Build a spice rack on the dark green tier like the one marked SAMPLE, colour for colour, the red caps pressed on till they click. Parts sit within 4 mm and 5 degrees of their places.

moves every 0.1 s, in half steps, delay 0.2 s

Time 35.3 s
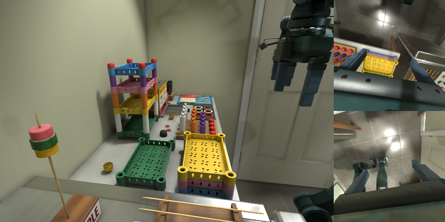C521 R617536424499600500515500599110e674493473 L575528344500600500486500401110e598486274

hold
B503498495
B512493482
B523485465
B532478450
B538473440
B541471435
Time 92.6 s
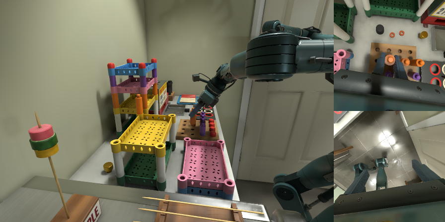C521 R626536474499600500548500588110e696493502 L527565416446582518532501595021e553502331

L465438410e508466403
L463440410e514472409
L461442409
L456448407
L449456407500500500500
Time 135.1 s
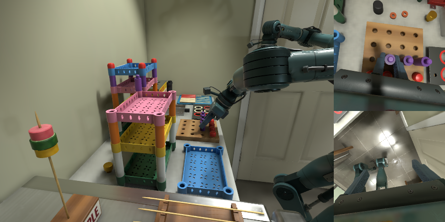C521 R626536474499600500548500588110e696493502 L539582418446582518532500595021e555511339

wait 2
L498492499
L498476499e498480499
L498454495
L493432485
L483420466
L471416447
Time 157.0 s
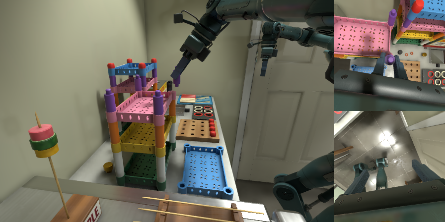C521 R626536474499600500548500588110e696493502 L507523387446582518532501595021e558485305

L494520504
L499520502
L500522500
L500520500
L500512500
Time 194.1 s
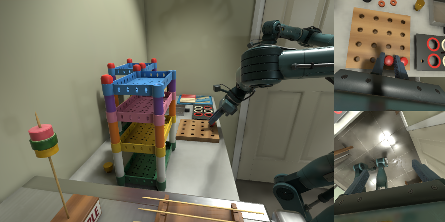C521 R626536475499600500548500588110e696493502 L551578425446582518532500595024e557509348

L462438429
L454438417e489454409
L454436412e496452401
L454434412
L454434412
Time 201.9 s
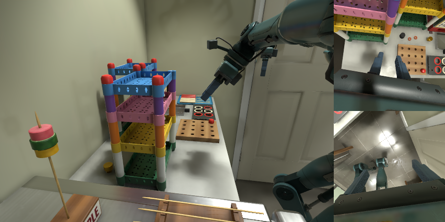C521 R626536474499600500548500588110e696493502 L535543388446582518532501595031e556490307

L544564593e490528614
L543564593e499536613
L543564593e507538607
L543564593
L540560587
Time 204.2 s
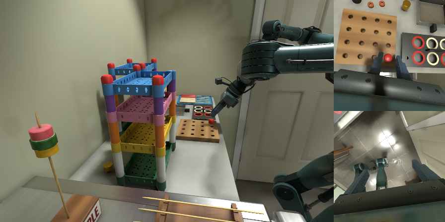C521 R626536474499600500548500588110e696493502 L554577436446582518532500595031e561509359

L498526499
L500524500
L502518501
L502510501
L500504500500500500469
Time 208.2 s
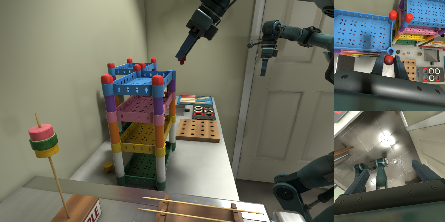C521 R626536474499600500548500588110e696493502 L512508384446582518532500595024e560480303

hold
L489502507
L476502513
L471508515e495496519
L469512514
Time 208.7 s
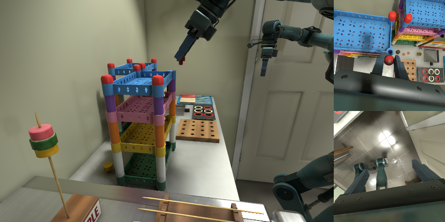C521 R626536474499600500548500588110e696493502 L510508385446582518532500595024e559480305

L477514511
L487518506
L495520502
L499520502
L500520500
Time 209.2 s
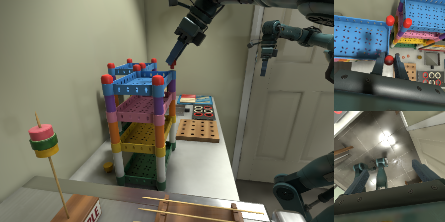C521 R626536474499600500548500588110e696493502 L505513388446582518532500595024e558481308

L500518500
L500512500
hold
hold
L498514499
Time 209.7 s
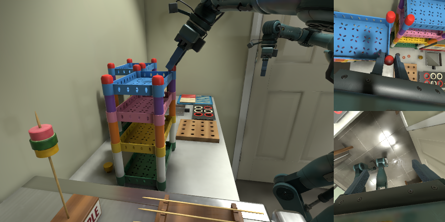C521 R626536474499600500548500588110e696493502 L505516388446582518532500595024e558482308

L498522499
L496530499
L496536499
L496536499
hold
L496524499
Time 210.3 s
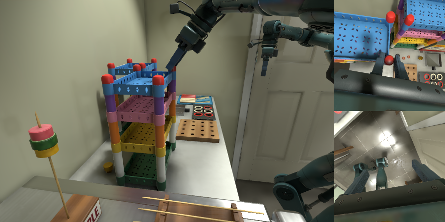C521 R627536474499600500548500588110e696493502 L505516388444581519532500595024e558483307

L498514499
L498508499
L501504498
hold
L500504500
hold
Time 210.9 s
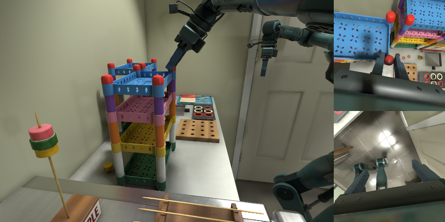C521 R626536474499600500548500588110e696493502 L505516388445582518532500595024e558483307

hold
L501504498498500499510
L501502498498500499507
hold
hold
hold
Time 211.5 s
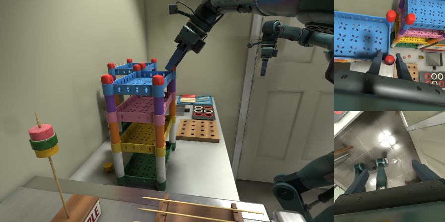C521 R626536474499600500548500588110e696493502 L505516388445582518532501595031e558483308

hold
L504492500
L510482497
L522464493500500500529
L536444490
L552430487e516466487
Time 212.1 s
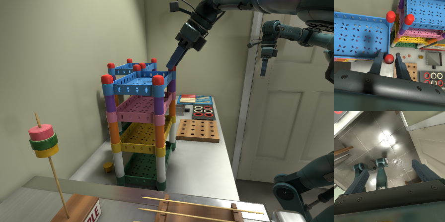C521 R626536474499600500548500588110e696493502 L507513387446582517532501595031e558481307

L566426484e519462484
L570428483e518464485
L567436486
L553450490
L537466492
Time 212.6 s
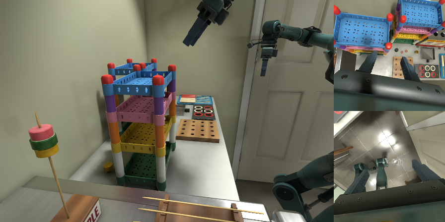C521 R626536474499600500548500588110e696493502 L522494383445582518532501595060e563472303

L521482495
hold
L502498501
hold
hold
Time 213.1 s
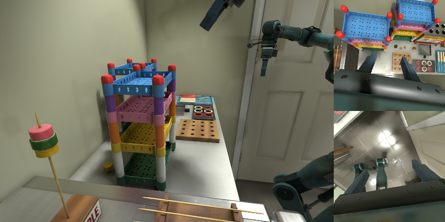C521 R626536474499600500548500588110e696493502 L529488382445582518532501595060e564470303

hold
hold
hold
hold
hold
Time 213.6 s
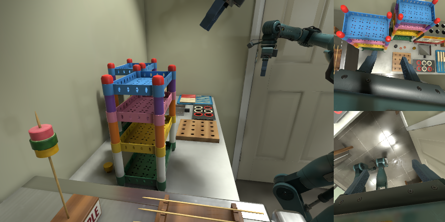C521 R626536474499600500548500588110e696493502 L530488382446582518532501595060e564470303

hold
hold
hold
hold
hold
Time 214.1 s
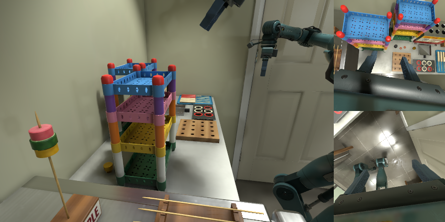C521 R626536474499600500548500588110e696493502 L530488382446582518532501595060e564470303

done
